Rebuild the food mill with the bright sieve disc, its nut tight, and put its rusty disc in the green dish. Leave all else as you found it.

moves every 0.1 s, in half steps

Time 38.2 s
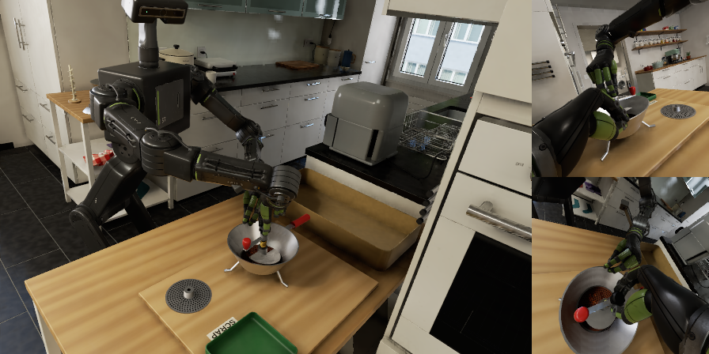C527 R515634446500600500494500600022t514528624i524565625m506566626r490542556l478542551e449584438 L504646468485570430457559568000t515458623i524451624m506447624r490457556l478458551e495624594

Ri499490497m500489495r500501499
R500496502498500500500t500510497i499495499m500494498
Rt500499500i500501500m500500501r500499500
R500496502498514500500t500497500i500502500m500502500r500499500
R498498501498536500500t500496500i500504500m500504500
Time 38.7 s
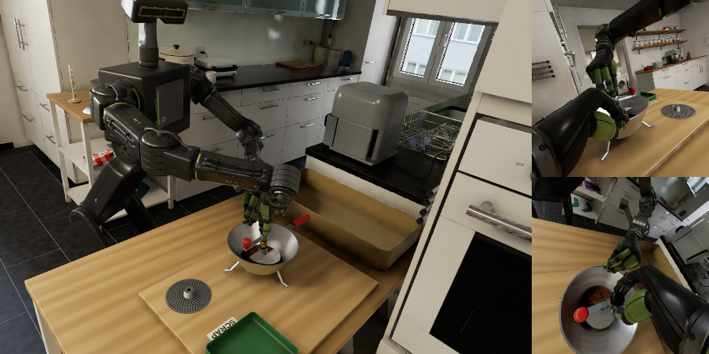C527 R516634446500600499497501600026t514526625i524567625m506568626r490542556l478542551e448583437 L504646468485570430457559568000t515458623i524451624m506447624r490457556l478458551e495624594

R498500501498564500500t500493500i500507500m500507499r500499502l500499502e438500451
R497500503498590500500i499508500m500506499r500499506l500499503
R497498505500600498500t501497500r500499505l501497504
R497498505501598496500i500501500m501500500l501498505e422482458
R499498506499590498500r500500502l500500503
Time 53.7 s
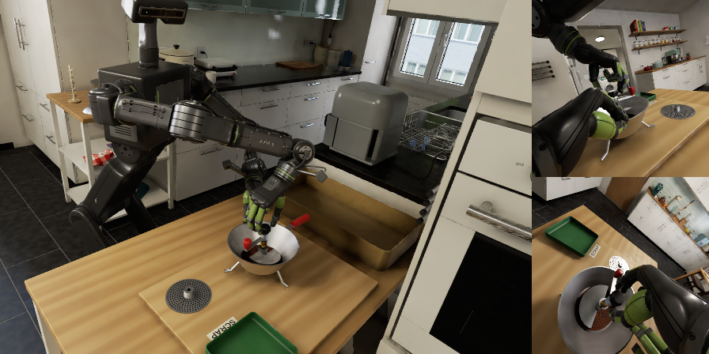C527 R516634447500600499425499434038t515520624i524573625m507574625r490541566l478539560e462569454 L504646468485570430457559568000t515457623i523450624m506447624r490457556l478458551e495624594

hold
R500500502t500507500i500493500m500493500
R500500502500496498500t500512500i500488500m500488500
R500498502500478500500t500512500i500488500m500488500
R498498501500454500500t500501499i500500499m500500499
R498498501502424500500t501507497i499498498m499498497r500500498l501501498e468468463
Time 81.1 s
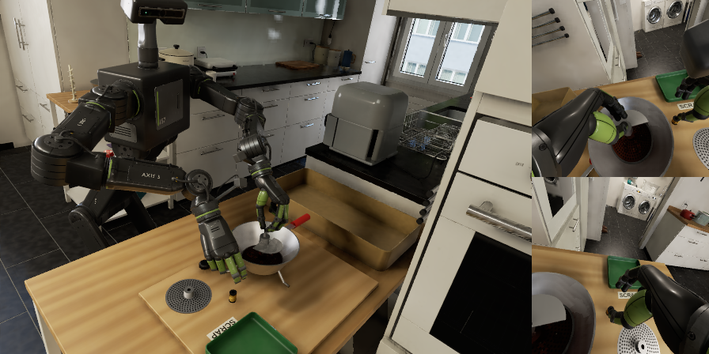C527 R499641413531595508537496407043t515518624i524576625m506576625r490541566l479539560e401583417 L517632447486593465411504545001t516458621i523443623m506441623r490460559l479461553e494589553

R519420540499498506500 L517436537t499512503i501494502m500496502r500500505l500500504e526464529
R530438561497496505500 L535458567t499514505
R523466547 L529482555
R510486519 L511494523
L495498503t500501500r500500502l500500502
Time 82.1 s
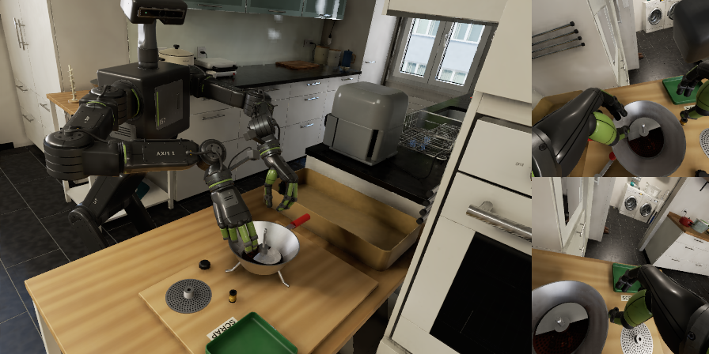C527 R503628422527596507539496408044t515518624i524576625m506576625r490541566l479539560e408580418 L522622456486593465411504545016t515469624i524438625m506437625r490460566l479461559e501584562

hold
hold
R480498482 L492504490t500509500i500491500m500492500
R465498466 L487512478t500512500i500488500m500488500
R458496461 L483516471
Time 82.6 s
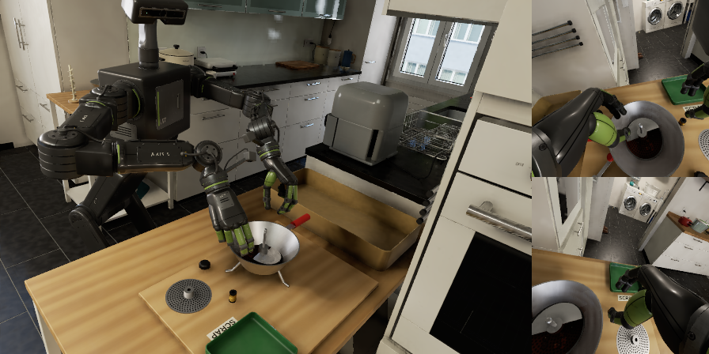C527 R500628419526596507539496408044t515518624i524576625m506576625r490541566l479539560e403580417 L521624454486593465411504545029t515475624i524431625m506431625r490460566l479461559e499585560

R461496465 L483516471
R476496480 L484514473
L487512478
L492506490
L498500500
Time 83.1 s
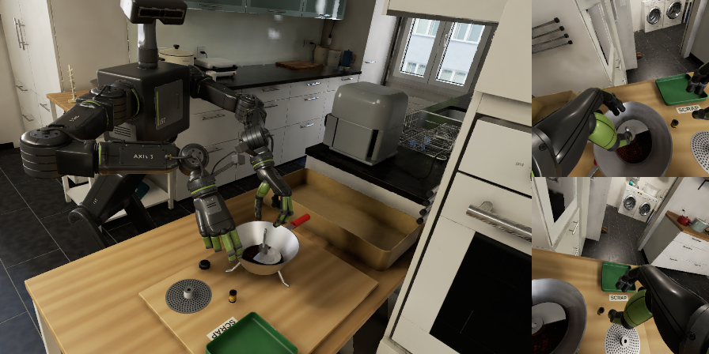C527 R495628413527596507539496408044t515518624i524576625m506576625r490541566l479539560e397580417 L518628447486593465411504545040t515481624i524426625m506425625r490460566l479461559e494587553

hold
hold
L495522503t500496500i500504500m500504500
L495548503t500495500i500502500m500502500
L497566503t500497500i500503500m500503500
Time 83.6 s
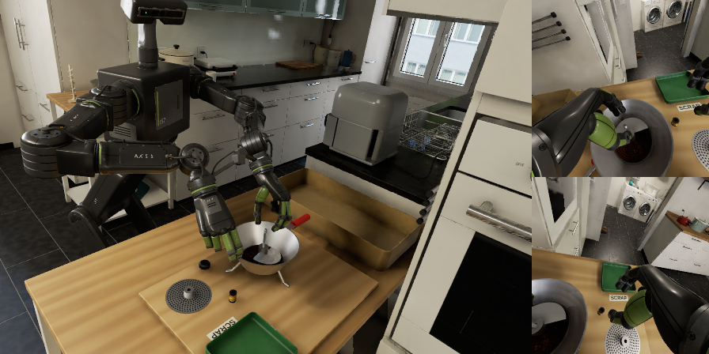C527 R495628413527596507539496408044t515518624i524576625m506576625r490541566l479539560e397580417 L518633447486593465411504545035t515478624i524428625m506428625r490460566l479461559e494590552

L497568505t500494499i500503499m500502499e489532495
L495562505t500501500i500501500m500499500e487528493
L497554503t500501500m500501500e485526492
L497540503m500500501
L499524504
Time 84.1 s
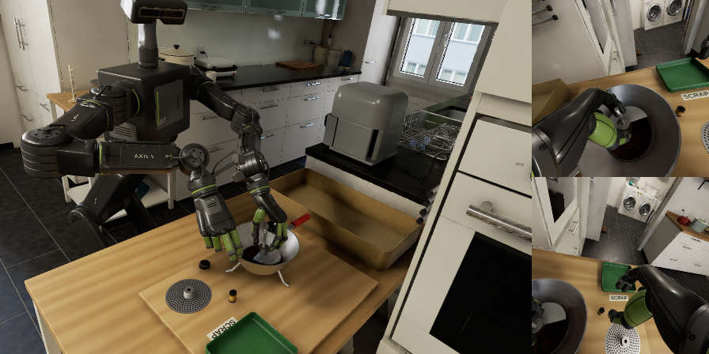C527 R495628413527596507539496408044t515518624i524576625m506576625r490541566l479539560e397580417 L517649447486593465411504545033t515477624i524429625m506429625r490460566l479461559e491597552

L499508504
hold
hold
hold
L497498503t500495500i500505500m500505500
L497500503
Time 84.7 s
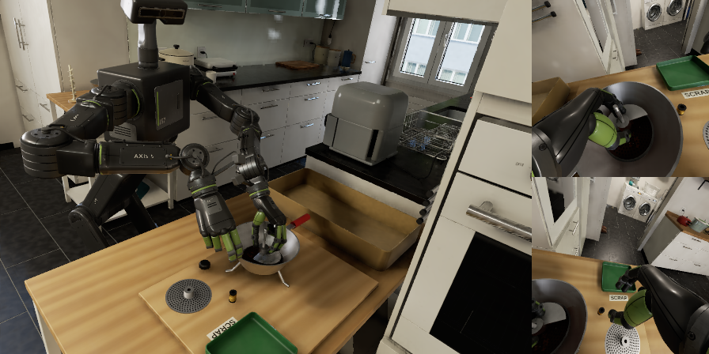C527 R495628413527596507539496408044t515518624i524576625m506576625r490541566l479539560e397580417 L517651447486593465411504545029t515475624i524431625m506431626r490460566l479461559e491598552

Li500505500m500505500
L500500502t500496500i500505500m500505500
Lt500499500i500501500m500501500
Lt501494498i499502499m500503498r500500499l500500499
Lt501488496i499504498m500505497r500500497l500500497
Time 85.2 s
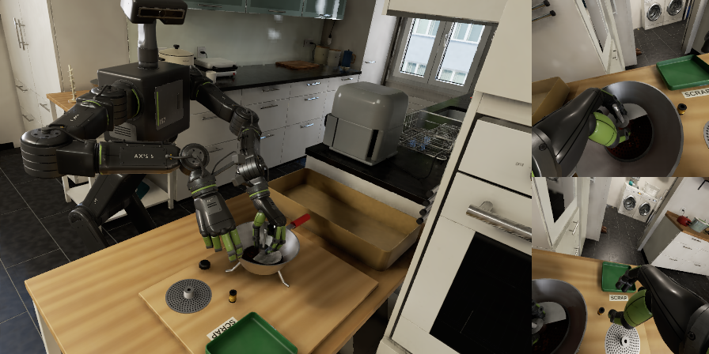C527 R495628413527596507539496408044t515518624i524576625m506576625r490541566l479539560e397580417 L518651447486593465411504545022t515473624i523435625m506435625r490460566l479461559e491598551

Lt501485496i499506498m500506497
L499492504t501485496m500506498r500500497
R500496500 L499476504r500500497l501499498
R499496496 L499456504i499507498m500507498l501499498
R500496494 L499442504t501485496r500500497l501499498
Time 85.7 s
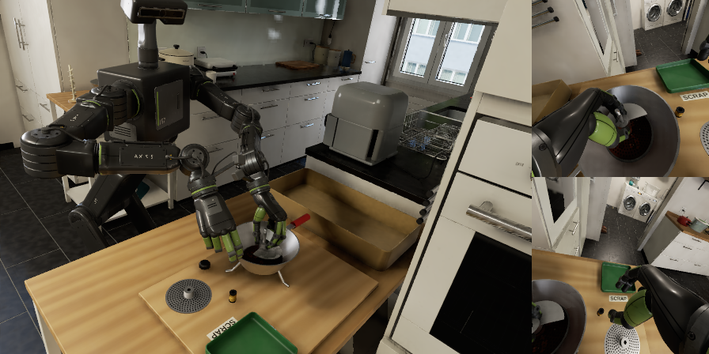C527 R495628412527596507539496408044t515518624i524576625m506576625r490541566l479539560e397580417 L517646447486593465411504545020t515471624i523436625m506436625r490460561l479460555e492597552

R498498493 L499438504m499508497r500500497l500500498
R498498493 L499438504l500500498
R500498494 L499438504r500499497l500500498e507462498
R499498496 L499436504e505464497
R502496500 L502438509e506470501
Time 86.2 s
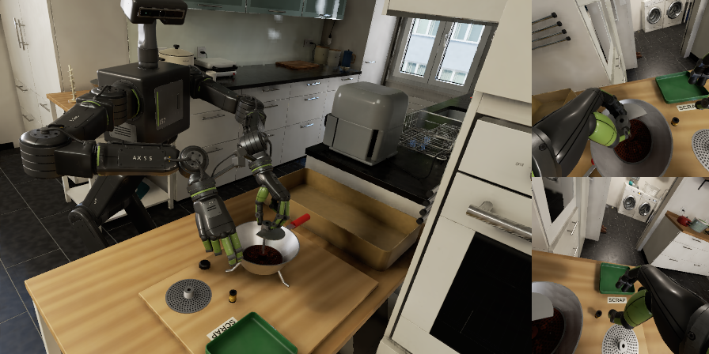C527 R495628410527596507539496408044t515518624i524576625m506576625r490541566l479539560e397580417 L517630447486593465411504545020t515471624i523436625m506436625r491459557l479460552e494588553

R511496521 L518448535r499499499l500499499e522478528
R523496547500500502500 L534460568e541484560
R536496569497498503500 L549478593e547496582
R543496581 L554494604r500498499l500499499e543506589
R545494584498498501500 L554500606e537506592
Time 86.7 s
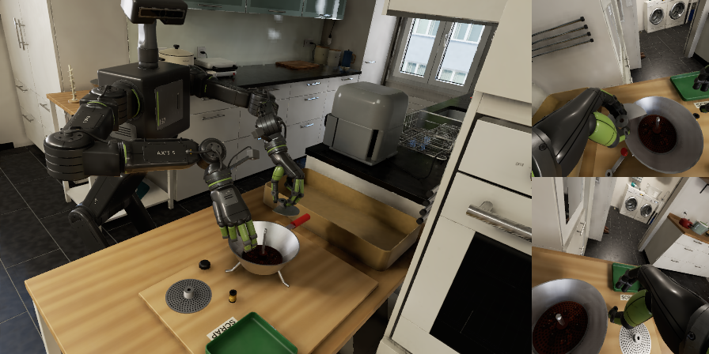C527 R504628425525597506540495409044t515518624i524576625m506576625r490541566l479539560e408580418 L529623468487593465411504545020t515471624i523436625m506436625r490458556l478458551e505585571

R543496581499498504500 L549500599e527504587
R543496581 L540500580e518504568
R542498579500500502500 L530500561e511504548
R533496564 L514498533
R523496547498498501500
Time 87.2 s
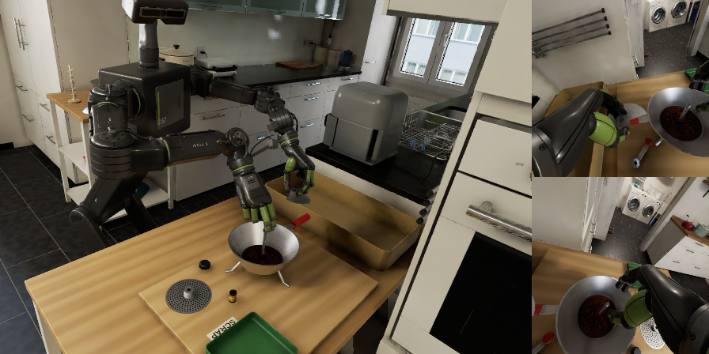C527 R515628444523597506541496409044t515518624i524576625m506576625r490541566l479539560e427581423 L537624483486592465411504545020t515471624i523436625m505436625r490457556l478458551e509586588

R512498526
R502498509500500500500
hold
hold
R499528504t500505500i500495500m500495500e505508503
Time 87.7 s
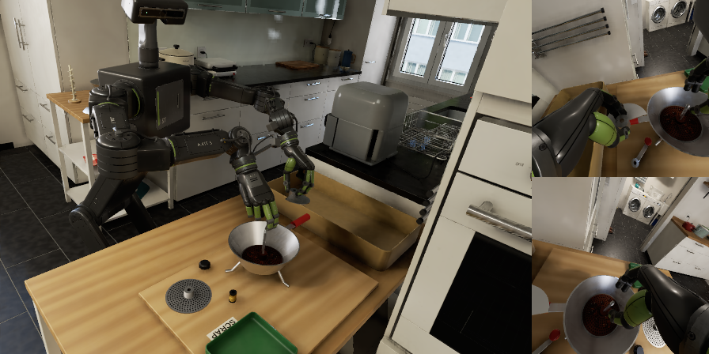C527 R516628446523597505541496409043t515518624i524576625m506576625r490541566l479539560e430581424 L537624483486593465411504545020t515471624i523436625m505436625r490457556l478458551e509586588

R501560504e505518503 Lt500485496
R500576502
R500580502t500504500i500497500m500496500
R499578504m500498500
R497570503
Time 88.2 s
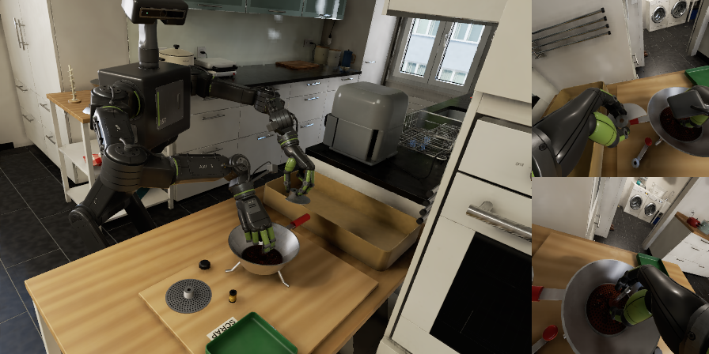C527 R516650446522597505541496409031t515524624i524570625m506570625r490541566l479539560e431589426 L537624483486593465411504545020t514471624i523436625m505436625r490457556l478458551e509586588

R498552501t500504499i499498499m500498499l500500499
R500532502t500499500i499500500m501500500l500499500
R499514504t500505499i499497500m500497499r500500499l500500499
Rt501511498i500495500m500495499r500500497l500500497
Rt501516496i500492498m499493498l501500497
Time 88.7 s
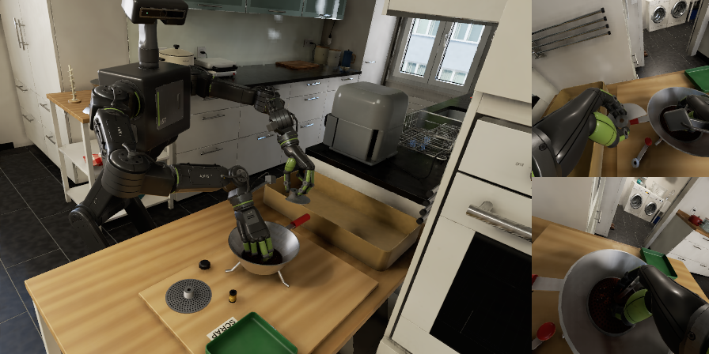C527 R516656446522597505541496409019t516531623i523566625m506566624r490541564l479539558e431593427 L537624483486593465411504545020t514471624i523436625m505436625r490457556l478458551e509586588

Rt500496501i501502500m500502501r500500501l500500501
Rt499491502i500505501m500504502l500500502
Rt499489502i500506501m500505501l500500502
Rt500501501i500497501m500496501l500500501
R500498502t500505500m500495500
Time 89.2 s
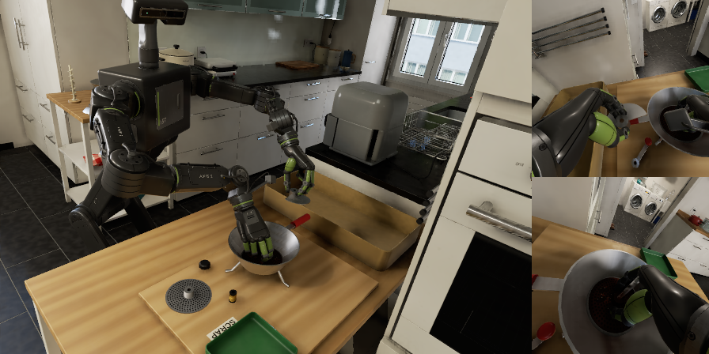C527 R516656446522597505541496409027t515525625i524568626m506568626r490540566l479539559e431593427 L537624483486593465411504545020t514471624i523436625m505436625r490457556l478458551e509586588

R500500502t500507500
Rt500502499i500498499m500499499
R497500503t500507498i500496498m500496498r500500499l500500499
Rt501513496i499493498m500493497r500500497l501500497e504494501
Rt501509498i499496499m500495498
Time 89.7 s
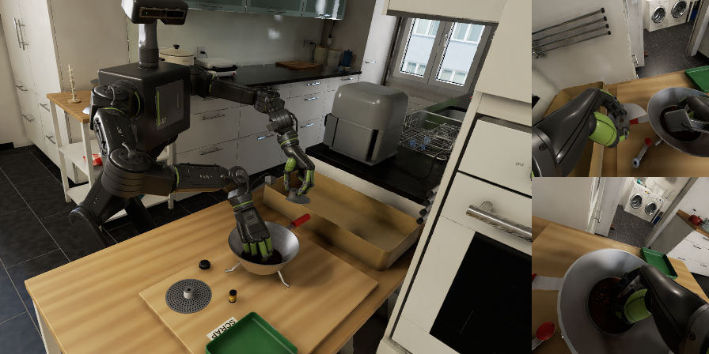C527 R516657446522597505541496409016t515532624i524562625m506564625r490540564l479539558e432593427 L537624483486593465411504545020t514471624i523436625m505436625r490457556l478458551e509586588

Rt501510497i499496499m500494498r500500497
Rt501512497i499495499m500493498r500500497l501501498
R500494502t501513496i499494498l501500498
R500476502t501513496r499500497l500500498
R500454502t501514496i499493498m500492497r499500497l500500498
